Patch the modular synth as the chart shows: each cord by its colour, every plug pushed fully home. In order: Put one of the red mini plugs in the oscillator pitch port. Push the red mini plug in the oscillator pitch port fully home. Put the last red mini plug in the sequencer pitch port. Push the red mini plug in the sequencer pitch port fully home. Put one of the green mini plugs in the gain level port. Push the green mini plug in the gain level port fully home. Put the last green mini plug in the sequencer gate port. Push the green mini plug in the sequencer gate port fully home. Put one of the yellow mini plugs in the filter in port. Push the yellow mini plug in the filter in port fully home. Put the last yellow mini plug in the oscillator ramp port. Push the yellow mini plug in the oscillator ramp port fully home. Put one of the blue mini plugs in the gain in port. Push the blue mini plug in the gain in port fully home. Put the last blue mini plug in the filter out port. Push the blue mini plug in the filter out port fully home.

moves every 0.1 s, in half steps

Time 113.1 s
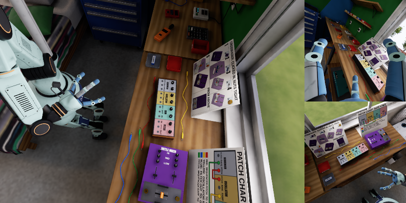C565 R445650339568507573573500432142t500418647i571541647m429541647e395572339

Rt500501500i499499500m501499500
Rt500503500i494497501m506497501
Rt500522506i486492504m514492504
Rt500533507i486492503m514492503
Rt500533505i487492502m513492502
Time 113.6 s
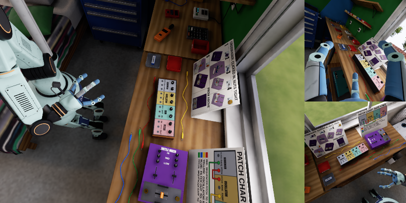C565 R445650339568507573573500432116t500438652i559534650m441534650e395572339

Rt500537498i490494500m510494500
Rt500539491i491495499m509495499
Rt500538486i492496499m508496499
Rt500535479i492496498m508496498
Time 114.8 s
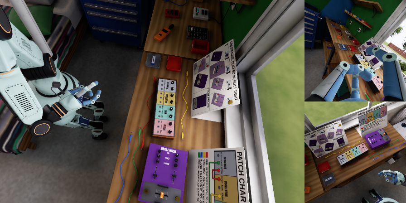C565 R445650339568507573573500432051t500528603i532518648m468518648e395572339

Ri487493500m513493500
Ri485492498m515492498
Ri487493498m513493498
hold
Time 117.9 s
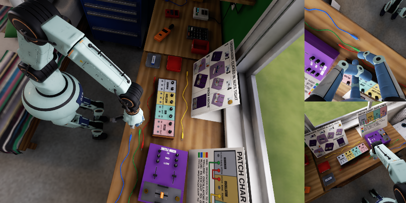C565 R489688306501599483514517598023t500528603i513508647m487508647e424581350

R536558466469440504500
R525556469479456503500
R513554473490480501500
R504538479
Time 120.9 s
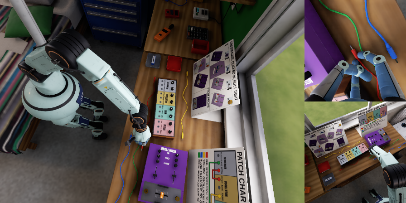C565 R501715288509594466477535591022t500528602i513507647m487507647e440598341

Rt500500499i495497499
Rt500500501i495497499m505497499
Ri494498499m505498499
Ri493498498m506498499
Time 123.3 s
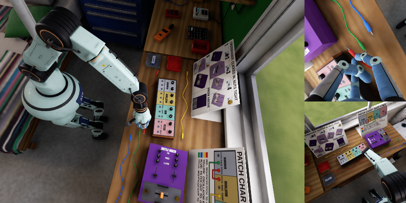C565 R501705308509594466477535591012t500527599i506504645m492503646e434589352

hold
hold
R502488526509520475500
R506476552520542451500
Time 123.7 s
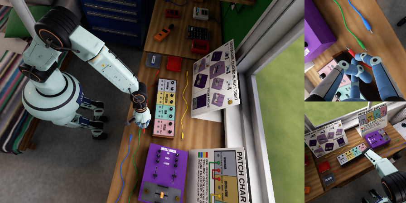C565 R501705309510594467480535592012t500527599i506504645m492503646e432587353

R506470564527548444500
R506472564532548444500
R507476555532544452500
R507480548528536461500
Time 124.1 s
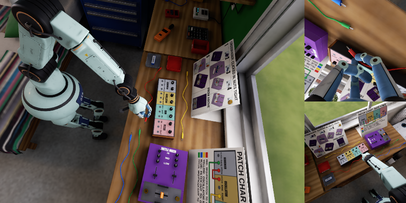C565 R504698324541588478529510595013t500527599i505505645m492503646e422579358

R508484546526532464500
R508486546526530467500
R508488543525528469500
R508488543526526472500
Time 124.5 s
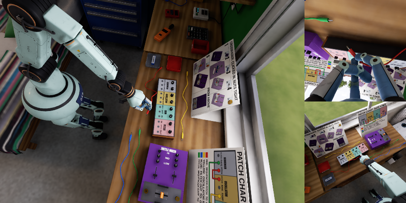C565 R506695333558580482550482584012t500527599i505505645m491503646e418576360

R510486550534528467500
R513482561541534460500
R515482568547536457500
R517482569552534457500
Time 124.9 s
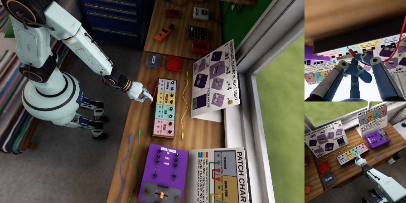C565 R509690345575565487559445559013t500527599i505505645m491503646e417576364

R522486569555530457500
R527488568556528458500
R536496555550524464500
R546506540541520470500
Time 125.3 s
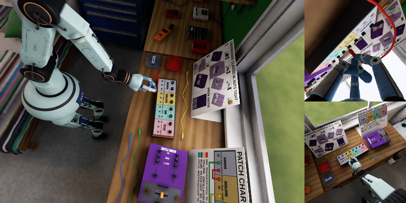C565 R515687359589545490546413518012t500527599i505505645m491503646e424580368

R549514520525512480500
R542516506
R524510499
hold
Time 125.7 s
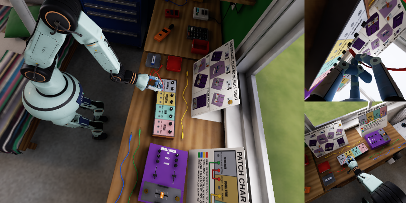C565 R524690362592538490538408506012t500527599i505505645m492503646e433586369

hold
R500500500
hold
hold
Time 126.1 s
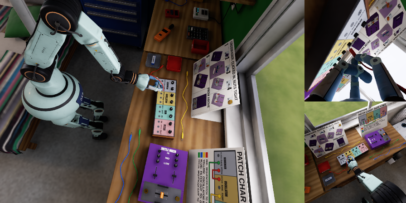C565 R524690362592538490538408506012t500527599i505505645m492503646e433586369

hold
hold
R498504499491496503500
R498508496478492507500
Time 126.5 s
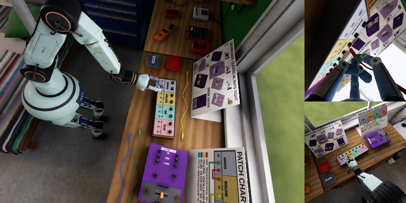C565 R524690362592538490539409509012t500527599i505505645m492503646e433586369

R498510496476490508500
R499510497477492509500
R498506499487496506500
R500502500496498502500
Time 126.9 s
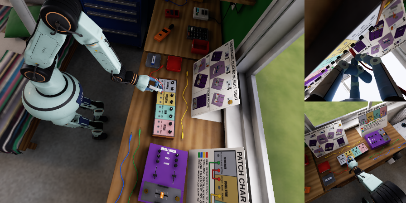C565 R524692361590542489543413525012t500527599i505505645m491503646e433586369

R500500500
hold
hold
R500504500
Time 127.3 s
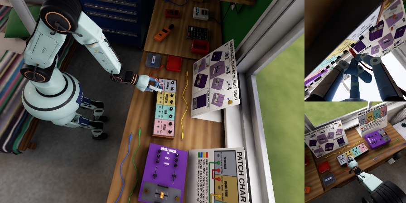C565 R524692361590542489543414525012t500527599i505505645m491503646e433586369

R498508499
R498508499
R500508500
R500506500
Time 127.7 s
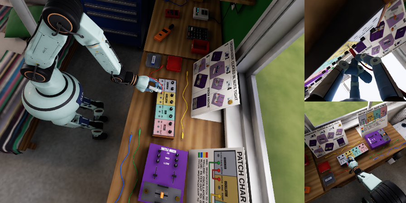C565 R523694361590542489543414525013t500527599i505505645m491503646e434587369

R500506500
R500506500
R500506500
hold
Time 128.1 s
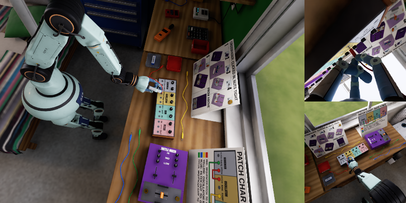C565 R523695361590542489543413525013t500527599i504506645m491503646e435588369

hold
hold
hold
hold
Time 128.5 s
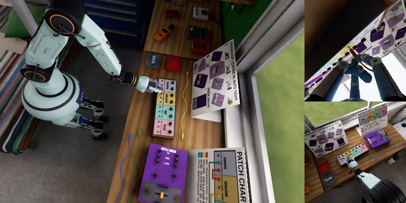C565 R523695361590542489543413525013t500527599i504506645m491503646e435588369

Rt500500498i504502500m496502500
hold
Rt500500499
Rt500500501i504502500m496502500
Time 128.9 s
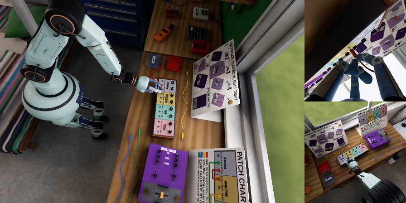C565 R523695361590542489543414525017t500527597i507507645m488505646e435588369

Ri504502500m496503500
Rt500500502i506502501m497503500
Rt500501502i505501502
Rt500500501i503500502m500501501
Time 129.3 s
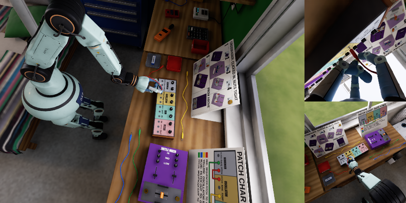C565 R523695361590542489543414525024t500527600i513510646m484508646e435588369

Rt500500498i502499501m501501500
Rt500499499
Rt500499499
Rt500500499
Rt500501502
R500502500511506502500t500501503
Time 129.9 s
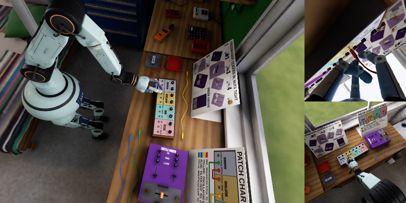C565 R523695361590542489544413524025t500527599i515509647m485509646e435588369

R500502500524512504500t500501503
R500500500528516504500t500501502
R501500498528516504500
R504500501524512504500t500500501
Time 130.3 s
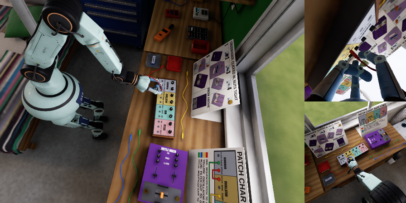C565 R524696361587547489548412501026t500529602i515509647m485509646e434587369

R507500500516508501500
R506500499509504501500
R503500499
hold
